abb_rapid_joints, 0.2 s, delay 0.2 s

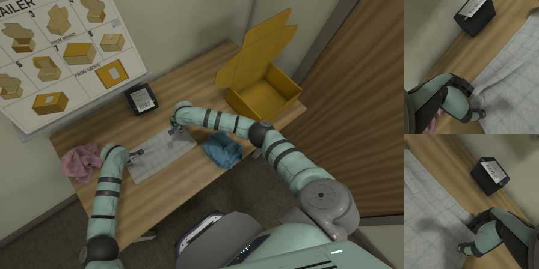R joints 55 31 -49 66 66 -81 63, 588 -170 26, -27 1 -96, 96 -1 -27, 36, tips 13 15 105, 18 64 105, 3 64 105. L joints 56 16 -41 58 56 -85 62, 592 86 26, -26 1 -97, -96 4 26, 37, tips 13 -14 105, 18 -64 105, 3 -64 105. Torso joints 276. Base. Camera 196 24 897, 32 -28 -91, -60 -80 3
T_ROB_R: MoveAbsJ [54.8,30.9,-48.5,65.8,65.8,-80.9,63.4], vmax, fine, tool0;
T_ROB_R: g_MoveTo 36.5;
T_ROB_R: Set_thumb [12.7,14.9,104.9];
T_ROB_R: Set_index [17.7,64.1,105.5];
T_ROB_R: Set_middle [3.3,63.9,105.4];
T_ROB_L: MoveAbsJ [56.4,16.2,-41.1,57.5,56.0,-84.9,61.8], vmax, fine, tool0;
T_ROB_L: g_MoveTo 36.7;
T_ROB_L: Set_thumb [12.9,-14.3,104.6];
T_ROB_L: Set_index [17.7,-63.6,105.0];
T_ROB_L: Set_middle [3.3,-63.6,105.1];
Set_torso [276.0];
Set_base [0.0,0.0,0.0];

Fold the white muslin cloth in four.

T_ROB_R: MoveAbsJ [52.6,32.4,-49.0,70.5,60.1,-77.8,66.0], vmax, fine, tool0;
T_ROB_R: g_MoveTo 37.7;
T_ROB_R: Set_thumb [13.1,14.1,105.0];
T_ROB_R: Set_index [17.7,64.4,105.5];
T_ROB_R: Set_middle [3.3,65.0,105.3];
T_ROB_L: MoveAbsJ [53.8,17.8,-42.1,62.9,51.7,-82.8,64.3], vmax, fine, tool0;
T_ROB_L: g_MoveTo 37.8;
T_ROB_L: Set_thumb [12.9,-13.8,104.5];
T_ROB_L: Set_index [17.2,-64.2,105.6];
T_ROB_L: Set_middle [3.0,-64.8,104.9];
Set_base [0.0,0.1,0.0];
